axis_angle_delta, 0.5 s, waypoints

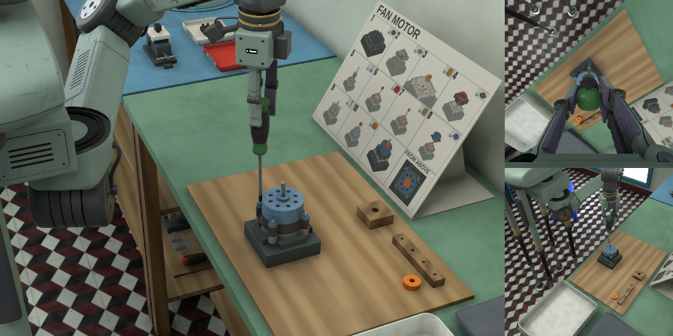R 539 32 274, 0 0 -100, 63 78 0, 31. Base. Camera 122 -944 864, 32 77 -55, 92 -38 0

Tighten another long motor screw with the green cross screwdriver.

position: -0.1 -0.2 0.6; rotation: 0.02 0.05 1.00 5.8; gripper: 2.2
base: -0.1 0.0 0.0
